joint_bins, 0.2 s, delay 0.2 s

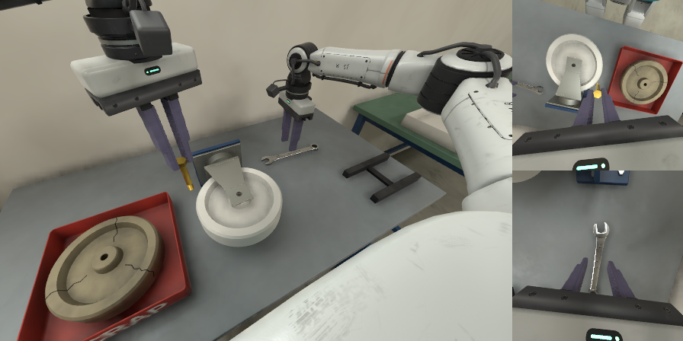R joints 101 52 -105 73 -81 86 -62, 543 -386 62, 0 1 -100, 99 -14 0, 48. L joints 113 4 -86 77 -69 101 96, 428 -35 228, 0 0 -100, -34 94 0, 18. Torso joints 330. Base. Head -29 46. Camera 141 -39 451, 62 -33 -71, -48 -88 0

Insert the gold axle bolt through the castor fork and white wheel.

128 128 128 128 128 128 128 95 129 111 128 118 129 125 135 0 128 128 128 128 128 128
